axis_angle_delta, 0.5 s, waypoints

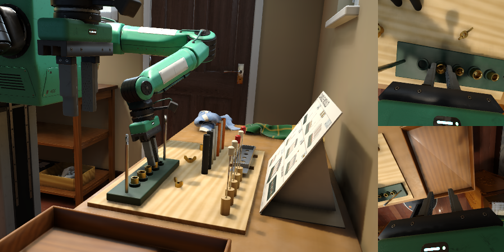R 485 -476 294, 0 0 -100, -6 -100 0, 34. L 427 -27 61, 26 0 -97, 1 -100 0, 23. Base. Camera 778 -922 387, -26 94 -22, 96 28 4

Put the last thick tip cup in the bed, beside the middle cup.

right position: 0.0 0.0 0.0
left position: 0.1 0.0 -0.4; rotation: 0.13 0.99 0.00 0.4; gripper: 3.4
base: 0.0 0.0 0.0
